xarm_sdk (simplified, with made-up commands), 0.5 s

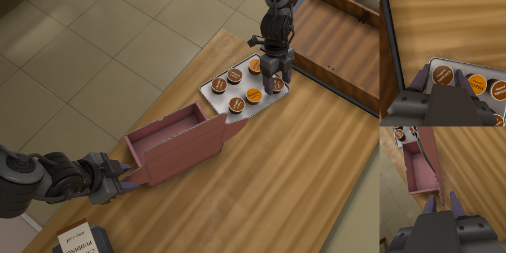R 476 -167 989, 1 49 -87, 100 -2 0, 36. L 378 375 830, 39 4 -92, 10 -99 0, 65. Base. Camera 708 -153 1721, -34 22 -91, 49 87 2
right.set_servo_cartesian([476.0, -167.3, 989.0, 179.8, -29.4, 89.2])
right.set_gripper_position(329)
left.set_servo_cartesian([377.8, 374.7, 829.8, -179.8, -23.4, 5.8])
left.set_gripper_position(585)
base.move(0.0, 0.0, 0.0)

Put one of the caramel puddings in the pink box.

right.set_servo_cartesian([475.9, -167.4, 989.1, 179.8, -29.4, 89.2])
left.set_servo_cartesian([377.7, 374.1, 829.7, -179.8, -23.4, 5.8])
left.set_gripper_position(530)
base.move(0.0, 0.2, 0.0)
